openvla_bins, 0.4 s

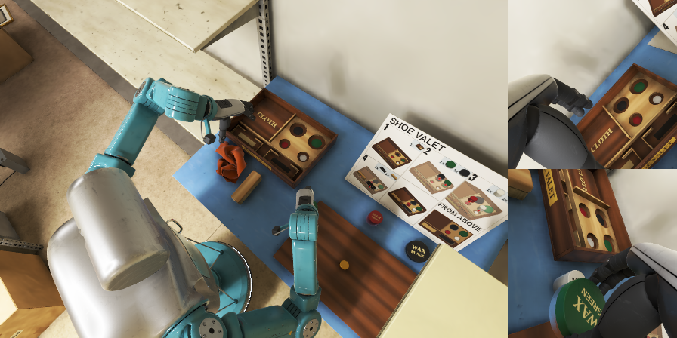R 178 130 889, 30 40 87, 6 -91 40, 63, tips 16 8 124, 22 86 126, 4 85 125. L -50 -123 788, 11 40 91, -76 62 -18, 96, tips 15 12 123, 21 -106 124, 4 -106 125. Base. Camera 987, -11 -40 -91

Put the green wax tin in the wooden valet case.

128 128 128 128 128 128 127 128 128 128 128 128 128 128 128 128 128 128 128 128 128 128 255 128 128 128 128 128 128 128 128 128 135 127 138
